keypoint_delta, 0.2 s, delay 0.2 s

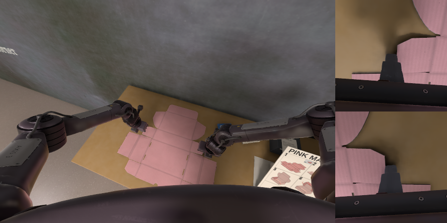R 216 782 260, 2 98 19, 95 4 -31, 0. L -163 782 399, 10 98 16, 93 -4 -38, 0. Base. Camera 802, 0 82 57, 100 0 0

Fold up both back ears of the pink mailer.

R506492476471480550478489547 L479492486553480520553488519 B500500500
